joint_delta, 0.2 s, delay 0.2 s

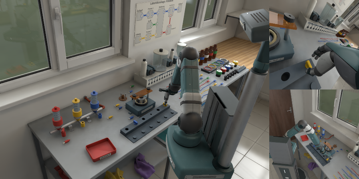R joints 94 38 115 -11 13, 45 -550 77, 13 -3 -99, -24 -97 0, 47, tips 15 16 125, 22 78 125, 4 78 126. Torso joints 653. Base. Camera 420 813 1025, -8 -85 -53, -100 7 5

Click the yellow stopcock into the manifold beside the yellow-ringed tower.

R499538493468501501t500499500i500500500m500500500 B500500500
